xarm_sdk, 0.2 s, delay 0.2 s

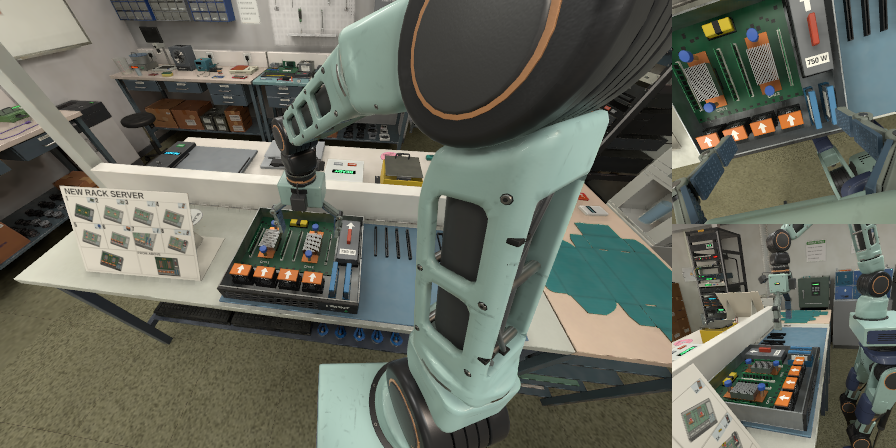R 406 200 229, 0 -1 -100, -15 -99 1, 138. Base. Head -1 47. Camera 0 134 697, 68 -1 -73, -2 -100 0
arm.set_servo_cartesian([405.6, 199.6, 229.3, 179.7, -0.3, -8.6])
arm.set_gripper_position(847)
base.move(0.0, 0.0, 0.0)
head.move(-1.0, 47.0)

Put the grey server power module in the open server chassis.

arm.set_servo_cartesian([407.5, 199.4, 228.5, 179.8, -0.2, -8.6])
base.move(0.1, 0.0, 0.0)
